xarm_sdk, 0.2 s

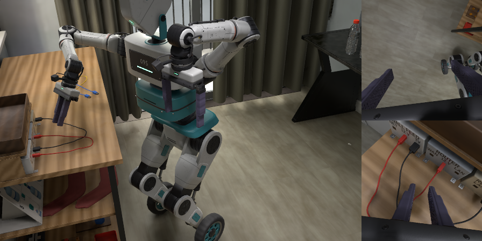R 470 -247 98, 50 0 -86, 1 -100 0, 29. L 368 451 361, 0 0 -100, 0 -100 0, 128. Base. Camera 1106 1209 991, -59 -62 -52, -71 71 -4
right.set_servo_cartesian([469.9, -247.4, 98.1, 179.9, -30.1, 0.5])
right.set_gripper_position(192)
left.set_servo_cartesian([368.4, 451.5, 360.6, 179.9, 0.0, 0.0])
left.set_gripper_position(850)
base.move(0.0, 0.0, 0.0)

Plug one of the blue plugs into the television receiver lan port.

right.set_servo_cartesian([424.1, -283.1, 96.2, 179.7, -29.6, 11.5])
right.set_gripper_position(212)
left.set_servo_cartesian([368.3, 451.4, 360.7, 180.0, 0.0, 0.0])
base.move(-0.1, 0.0, 0.0)
